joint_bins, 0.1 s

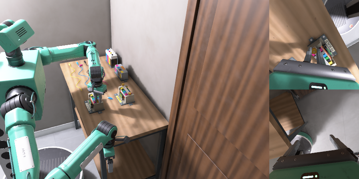R joints 26 72 -28 123 -104 98 -140, 441 -405 32, 0 0 -100, 0 -100 0, 110. L joints 85 24 -87 117 86 -93 -35, 449 24 84, 0 0 -100, -79 61 0, 18. Torso joints 546. Base. Camera 353 -1123 961, 23 79 -57, 97 -26 3

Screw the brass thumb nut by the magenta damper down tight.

128 128 128 128 128 128 128 255 128 128 128 127 129 128 114 0 128 128 128 128
